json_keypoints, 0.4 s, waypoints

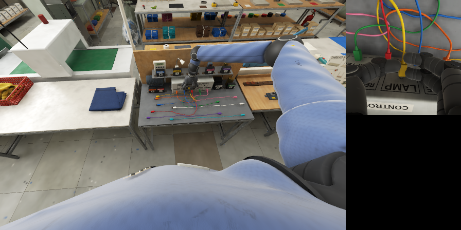R 875 -207 86, 11 0 -99, -4 100 0, 5, tips 0 -16 159, 15 9 160, -15 14 160. Base. Camera 127 -10 877, 52 -3 -85, -6 -100 0
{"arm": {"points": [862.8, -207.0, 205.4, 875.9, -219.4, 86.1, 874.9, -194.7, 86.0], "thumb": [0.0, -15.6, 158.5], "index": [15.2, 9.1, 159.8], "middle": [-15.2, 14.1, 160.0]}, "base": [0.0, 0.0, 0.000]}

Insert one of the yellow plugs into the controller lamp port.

{"arm": {"points": [867.8, -207.2, 205.8, 881.1, -217.2, 86.6, 880.3, -197.2, 86.5], "thumb": [0.0, -1.7, 149.6], "index": [15.2, -2.7, 152.9], "middle": [-15.2, 1.8, 154.0]}}
